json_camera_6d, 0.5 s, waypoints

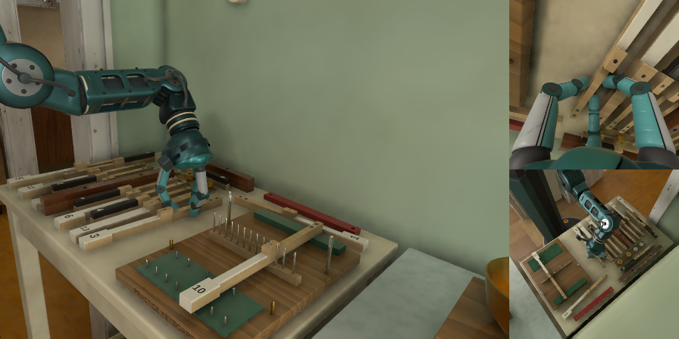R -136 75 788, -6 94 33, -70 -27 66, 27, tips 0 -19 154, 20 12 152, -21 12 152. Base. Camera 358, 6 -94 -33
{"arm": {"position": [-0.136, 0.075, 0.788], "rotation": [-0.713, 0.193, -0.674, -0.699, -0.272, 0.662], "gripper": 0.027, "thumb": [0.000, -0.019, 0.154], "index": [0.020, 0.012, 0.152], "middle": [-0.021, 0.012, 0.152]}, "base": [0.000, 0.000, 0.000]}

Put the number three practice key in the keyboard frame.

{"arm": {"position": [-0.137, 0.075, 0.788], "rotation": [-0.706, 0.190, -0.682, -0.705, -0.280, 0.652], "gripper": 0.010, "thumb": [0.000, -0.002, 0.150], "index": [0.021, 0.012, 0.152], "middle": [-0.020, 0.012, 0.153]}, "base": [0.000, 0.000, 0.001]}
